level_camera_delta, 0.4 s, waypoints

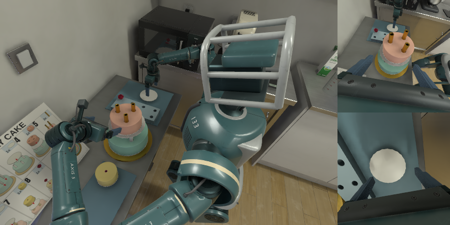R -31 754 906, 0 100 1, 38 -1 92, 110. L -188 561 439, 28 64 72, 93 1 -37, 110. Base. Camera 1642, 8 73 68, 99 -10 0

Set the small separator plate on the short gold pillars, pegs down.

R441488507500500500500 L500501500500500500500 B500500500
